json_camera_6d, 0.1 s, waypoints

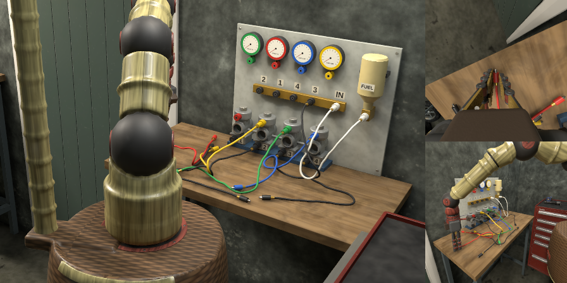R -178 -17 1862, -6 91 42, 81 -20 55, 13. Base. Camera 746, 3 -92 -39
{"arm": {"position": [-0.178, -0.017, 1.862], "rotation": [-0.578, -0.374, 0.725, 0.813, -0.199, 0.547], "gripper": 0.013}, "base": [0.000, 0.000, 0.000]}

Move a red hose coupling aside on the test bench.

{"arm": {"position": [-0.178, -0.017, 1.862], "rotation": [-0.578, -0.373, 0.726, 0.814, -0.198, 0.547], "gripper": 0.026}, "base": [0.000, 0.001, 0.000]}
